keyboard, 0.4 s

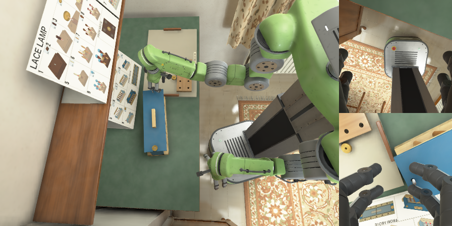R -143 1027 530, 3 100 -2, -36 -1 -93, 37, tips 18 -26 147, 18 27 147, -18 26 146, -18 -27 146. L 122 1034 85, -1 100 0, -27 0 96, 126, tips 18 74 147, 18 -74 147, -18 -74 147, -18 74 147. Base. Camera 1213, -8 94 33, 100 8 0

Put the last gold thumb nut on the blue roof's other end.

R> d29 f66 w78 q7 j1 x1
